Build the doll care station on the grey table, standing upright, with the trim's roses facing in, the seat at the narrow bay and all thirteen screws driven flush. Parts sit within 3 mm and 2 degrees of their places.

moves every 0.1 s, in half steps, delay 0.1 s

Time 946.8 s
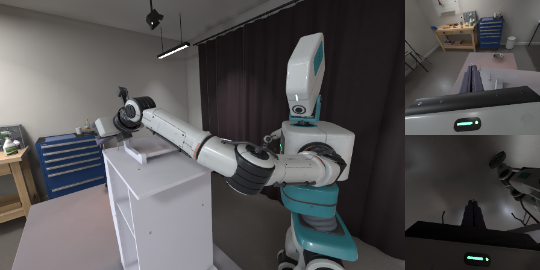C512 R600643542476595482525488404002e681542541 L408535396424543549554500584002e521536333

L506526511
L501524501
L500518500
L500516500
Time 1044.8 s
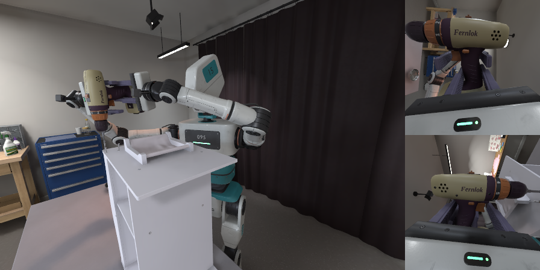C512 R423496406589500455504600508090e379549487 L412491422410496544495402480047e543520393

R503498500
hold
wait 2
R503508503 L504504502
R504516502 L506512501
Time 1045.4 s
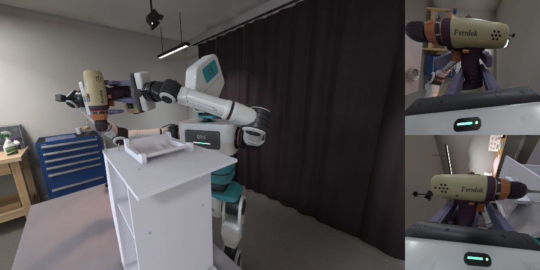C512 R423496406589500455504600509090e379549487 L412491422410496544495402480047e543520393

R503512500500502500500 L504510499
R501502502 L503498500
hold
R501498504
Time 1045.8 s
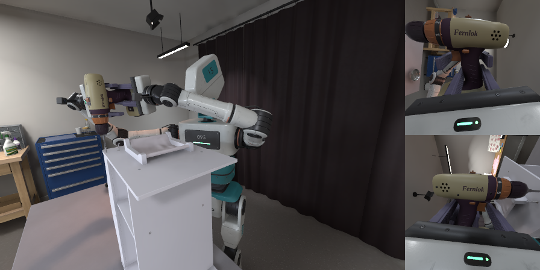C512 R423498406589500454505600509090e379551488 L413494421410496544495402480047e544522392

R500498503
R501498502502502499500
hold
R501500502500500500500
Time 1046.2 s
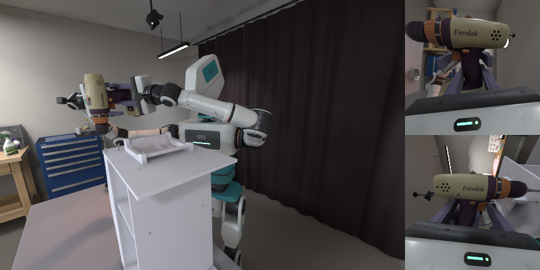C512 R423498406589500454505599509090e379551489 L413493421410496544495402480047e544522392

hold
hold
R503498503 L503494503
R504500505 L504494505
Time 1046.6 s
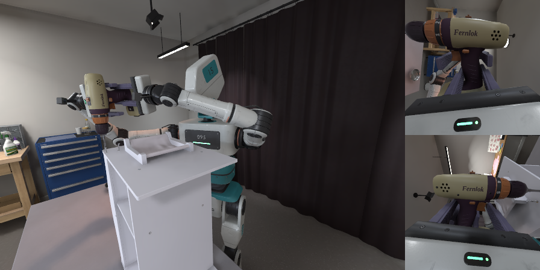C512 R423498406589500454505599509090e379551489 L413493421410496544495402480047e544522392

R504502505 L503496503
R503506503 L501498502
R501506502 L501502502
R501506502 L503502503
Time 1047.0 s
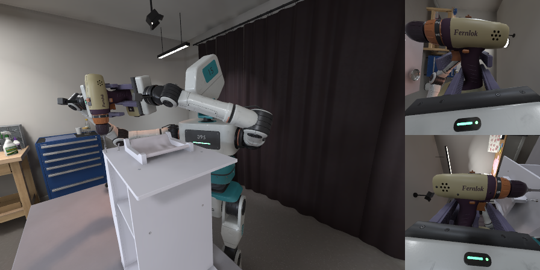C512 R423499406589500454505599509090e378552489 L413494422410496544495402480047e544522391

R501504502
L501498502
R500500500503500500500 L500498500502500499500
R503502500
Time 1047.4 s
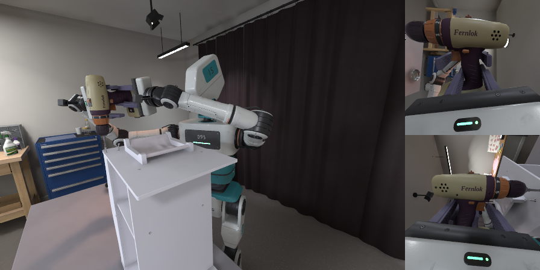C512 R423500406589500454505599509090e378552490 L413495422410496544495402481047e544523391

R503502500 L501500502
hold
hold
hold
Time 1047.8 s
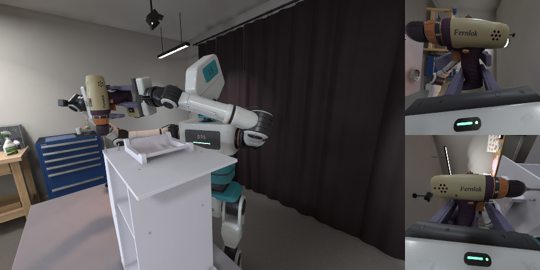C512 R423500406589500454505599510090e378552490 L413495422410496544496402481047e545523391

hold
hold
R500500500
R499500498 L500500500503500497500
hold
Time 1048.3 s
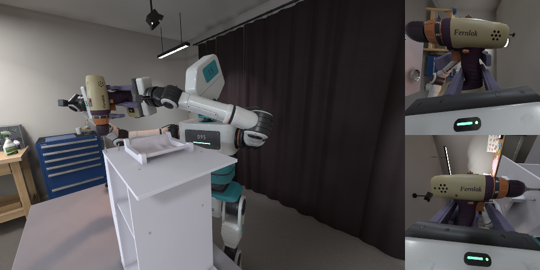C512 R423500406589500454505599510090e378552490 L413495422410496544496402481047e544523391

hold
hold
hold
hold
hold
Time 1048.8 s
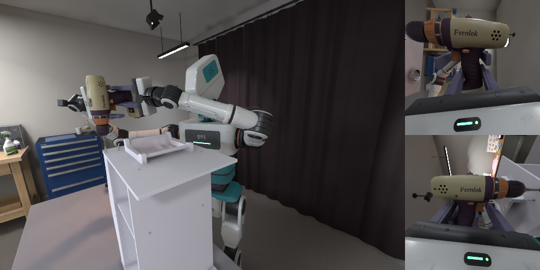C512 R423500406589500454505599510090e378552490 L413495422410496544496402481047e544523391

hold
hold
hold
hold
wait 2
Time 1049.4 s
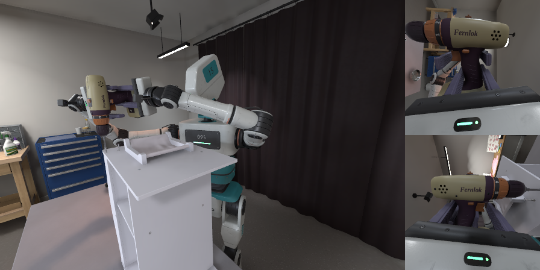C512 R423500406589500454505599510090e378552490 L413495422410496544496402481047e544523391

hold
hold
hold
hold
hold
